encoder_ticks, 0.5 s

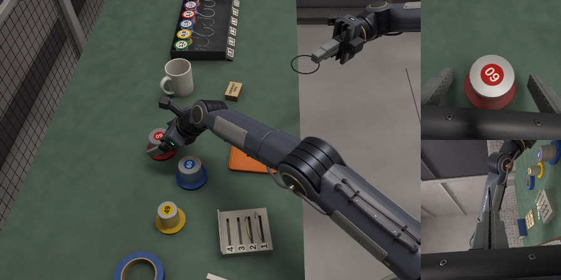R joints 37 62 47 68 32 67 -19, 613 -114 248, 12 99 0, 0 0 -100, 1. L joints -3 83 -13 25 139 -35 47, 843 234 57, 66 26 -70, 36 -93 -1, 102. Torso joints 510. Camera 175 588 938, 50 -39 -78, -69 -72 -8
2470,2759,2585,2821,2415,2807,1827,1,2008,2991,1903,2336,3630,1654,2578,102,510

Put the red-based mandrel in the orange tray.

2470,2759,2585,2821,2415,2808,1826,0,2046,3106,1940,2162,3639,1619,2520,102,510
